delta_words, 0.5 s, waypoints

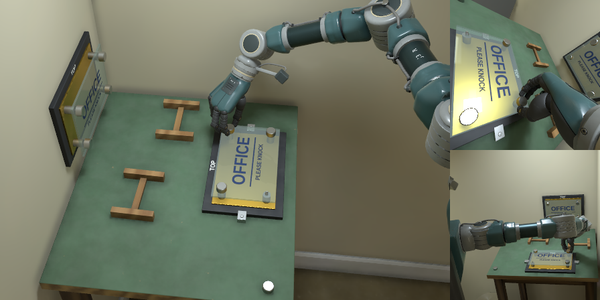R 23 1011 1024, 0 100 0, -73 0 -69, 20, tips 14 27 125, 24 63 126, 6 63 125, -10 40 66, -21 39 59. Base. Camera 1919, 1 73 68, 100 -1 0

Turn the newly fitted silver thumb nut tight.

R right 1 down 1 away 1 cw 32 close 19t506538483i497484493m499483491r500500495l501501495 B500500500
